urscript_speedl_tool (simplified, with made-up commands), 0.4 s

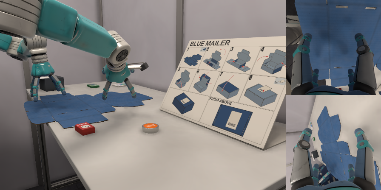R -89 129 802, -5 60 80, -66 58 -48, 126, tips 0 -73 123, 72 0 123, 0 73 123, -72 0 123. L -387 179 890, 10 99 6, 23 -8 97, 126, tips 0 73 123, 73 0 123, 0 -72 123, -73 0 123. Base. Camera 244, 0 21 98, 100 2 0

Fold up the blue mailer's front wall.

right: speedl(in_tool([0.000, 0.000, -0.007, 0.00, -0.13, -0.01]), a=5)
right: rq_move(0)
right: set_thumb([0.000, 0.000, 0.000])
right: set_index([0.000, 0.000, 0.000])
right: set_middle([0.000, 0.000, 0.000])
right: set_ring([0.000, 0.000, 0.000])
left: speedl(in_tool([0.001, -0.063, 0.014, 0.00, 0.00, 0.00]), a=5)
left: rq_move(0)
left: set_thumb([0.000, 0.000, 0.000])
left: set_index([0.000, 0.000, 0.000])
left: set_middle([0.000, 0.000, 0.000])
left: set_ring([0.000, 0.000, 0.000])
set_base([0.000, 0.000, 0.000])
